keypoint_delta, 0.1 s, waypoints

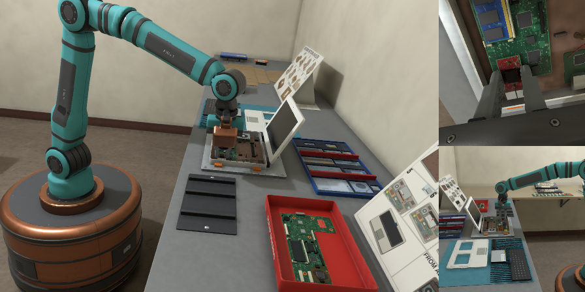R 51 458 919, 0 100 0, 100 0 -3, 23. Camera 478, 4 43 90, 100 -9 0

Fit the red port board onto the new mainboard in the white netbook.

R500500500496499499505499499
